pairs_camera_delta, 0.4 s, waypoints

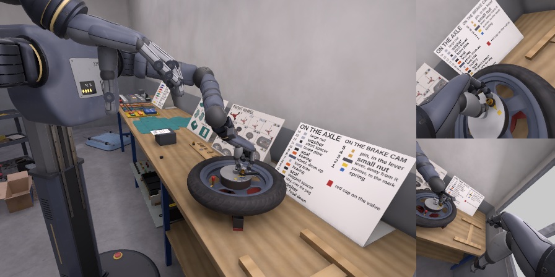R -109 -70 380, 23 89 39, 93 -32 18, 96, tips 15 -11 124, 21 103 125, 4 105 126, -13 105 122, -28 103 103. L 127 110 809, -2 94 34, -97 7 -25, 0, tips 4 -37 124, 26 -55 126, 7 -44 69, -10 -41 62, -22 -41 55. Base. Camera 523, 2 -94 -34

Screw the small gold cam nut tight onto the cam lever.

R: position x=+0 y=+0 z=+0 thumb thumb_x=+0 thumb_y=+0 thumb_z=+0 index index_x=+0 index_y=+2 index_z=+0 middle middle_x=+1 middle_y=+0 middle_z=+0 ring ring_x=+0 ring_y=+1 ring_z=+0 little little_x=+0 little_y=+0 little_z=+0 | L: position x=+0 y=+0 z=+0 grip=+9 thumb thumb_x=+10 thumb_y=+8 thumb_z=+0 index index_x=-9 index_y=-7 index_z=+0 middle middle_x=+0 middle_y=+0 middle_z=-1 ring ring_x=+0 ring_y=+0 ring_z=+0 little little_x=+0 little_y=+0 little_z=+0
